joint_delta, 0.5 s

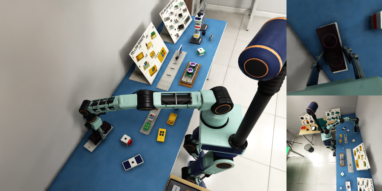R joints -16 77 -26 40 28 67 113, 714 93 834, 1 0 -100, -91 42 0, 67. Torso joints 397. Base. Camera 208 700 2036, 18 -61 -77, -98 -19 -8

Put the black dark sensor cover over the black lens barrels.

R500500500500499501499477 B500500500
